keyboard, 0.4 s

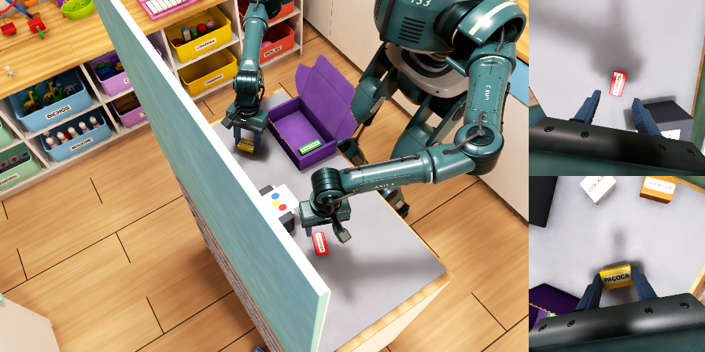R -115 1001 743, -9 98 -20, -92 -1 39, 49. L 81 962 443, 0 100 0, -99 0 -16, 56. Base. Camera 1859, -5 85 53, 100 6 0

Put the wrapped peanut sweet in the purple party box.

R> d73 r36 w50 q26 x8
